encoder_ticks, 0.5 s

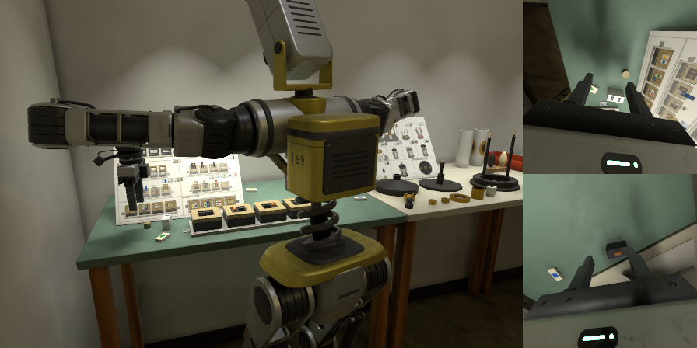R joints 106 71 -120 81 -82 75 -50, 444 -475 81, 1 1 -100, 84 -54 0, 59. L joints 111 75 -119 114 92 -80 -78, 379 350 102, 0 0 -100, 91 -42 0, 59. Torso joints 421. Base. Camera -609 461 429, 85 -45 -26, -48 -88 -2
3252,2853,681,2972,1118,2906,1484,59,3314,2903,692,3339,3091,1139,1160,59,421,0,0,2048

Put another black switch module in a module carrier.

3234,2839,685,2917,1127,2904,1445,59,3314,2903,692,3339,3091,1139,1160,59,421,0,0,2048
